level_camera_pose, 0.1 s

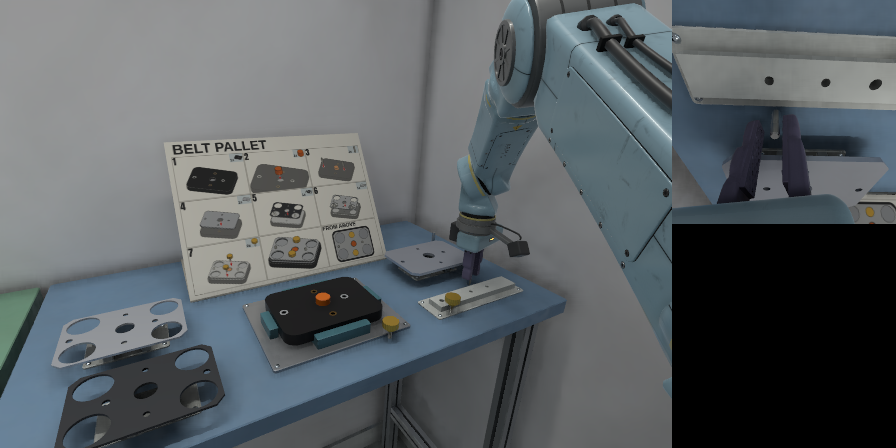R 261 331 634, -1 100 -1, -74 -1 -67, 19. Base. Camera 361, 0 34 94, 100 -1 0
R565583408499600499426499433019 B500500500

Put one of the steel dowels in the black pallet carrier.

R566583409499600500426499433012
